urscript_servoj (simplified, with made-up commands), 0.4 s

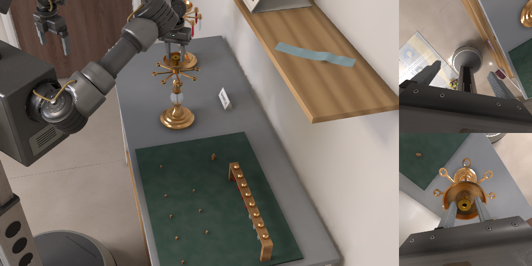R joints 118 13 -125 67 -76 36 122, 633 -215 305, 0 0 -100, -31 95 0, 43. L joints 135 20 -102 130 -64 35 -157, 368 120 364, 0 0 -100, 0 -100 0, 110. Torso joints 762. Base. Camera -570 -1138 1312, 61 41 -68, 57 -82 1
right: servoj([2.0549, 0.2248, -2.1769, 1.1678, -1.3184, 0.6200, 2.1359])
right: rq_move(156)
left: servoj([2.3552, 0.3535, -1.7809, 2.2661, -1.1253, 0.6029, -2.7381])
left: rq_move(0)
set_torso([0.762])
set_base([0.000, 0.000, 0.0000])

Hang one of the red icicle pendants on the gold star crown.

right: servoj([2.1354, 0.2001, -2.2673, 1.1602, -1.2890, 0.7283, 2.1087])
left: servoj([2.3527, 0.3525, -1.7812, 2.2687, -1.1242, 0.5990, -2.7351])
set_torso([0.764])
set_base([0.000, 0.000, 0.0003])
